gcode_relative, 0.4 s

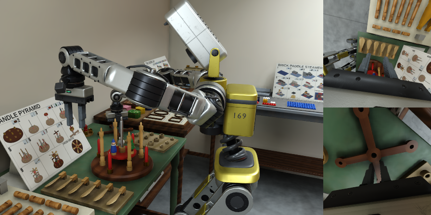R 549 -309 18, 0 0 -100, -82 -58 1, 17. L 445 340 309, 0 0 -100, 98 -18 0, 36. Base. Camera -2 1178 642, 19 -94 -29, -98 -21 2

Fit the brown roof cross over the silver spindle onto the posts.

T1 G91 G1 X-2.3 Y3.5 Z57.8 A0.0 B0.0 C0.0 S0.1
